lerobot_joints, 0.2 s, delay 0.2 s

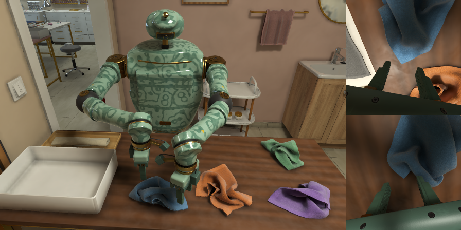R joints 90 13 -83 75 118 -113 6, 544 -44 68, -1 0 -100, 100 5 -1, 53. L joints 91 4 -76 37 111 -113 -48, 645 109 69, -1 0 -100, -89 45 1, 51. Torso joints 296. Base. Camera 1161 100 686, -86 -5 -51, -6 100 0
{"right_j1.pos": 89.7, "right_j2.pos": 13.1, "right_j3.pos": -82.8, "right_j4.pos": 75.4, "right_j5.pos": 117.8, "right_j6.pos": -113.3, "right_j7.pos": 5.6, "right_grip.pos": 48, "left_j1.pos": 90.8, "left_j2.pos": 4.3, "left_j3.pos": -75.8, "left_j4.pos": 37.4, "left_j5.pos": 111.2, "left_j6.pos": -112.5, "left_j7.pos": -47.8, "left_grip.pos": 46, "t1.pos": 296.3, "forward.pos": 0.0, "left.pos": 0.0, "turn_left.pos": 0.0}

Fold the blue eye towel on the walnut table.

{"right_j1.pos": 88.7, "right_j2.pos": 12.5, "right_j3.pos": -83.1, "right_j4.pos": 74.3, "right_j5.pos": 116.3, "right_j6.pos": -112.1, "right_j7.pos": 6.1, "right_grip.pos": 45, "left_j1.pos": 89.8, "left_j2.pos": 3.7, "left_j3.pos": -75.9, "left_j4.pos": 36.5, "left_j5.pos": 109.9, "left_j6.pos": -111.0, "left_j7.pos": -49.3, "left_grip.pos": 41, "t1.pos": 296.3, "forward.pos": 0.2, "left.pos": 0.0, "turn_left.pos": 0.0}
